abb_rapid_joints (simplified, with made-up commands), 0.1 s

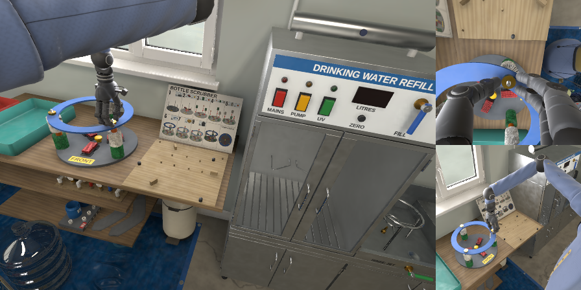R joints 100 36 -115 103 -70 4 -11, 755 -207 215, -1 0 -100, -97 24 1, 29, tips 0 -26 177, 15 25 178, -15 25 178. Torso joints 844. Base. Camera -155 -596 760, 82 -8 -57, -1 -99 11
MoveAbsJ [100.4,36.5,-115.5,102.6,-69.9,4.2,-10.9], v10, fine, tool0;
g_MoveTo 28.6;
Set_thumb [0.0,-26.4,176.6];
Set_index [15.2,24.7,178.1];
Set_middle [-15.2,24.8,177.6];
Set_torso [844.3];
Set_base [0.0,0.0,0.0];

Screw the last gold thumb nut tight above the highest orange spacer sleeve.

MoveAbsJ [102.3,35.8,-118.4,102.7,-67.7,5.7,-34.0], v150, fine, tool0;
g_MoveTo 28.5;
Set_thumb [0.0,-26.9,176.5];
Set_index [15.2,24.8,178.0];
Set_middle [-15.2,25.0,177.6];
Set_torso [843.3];
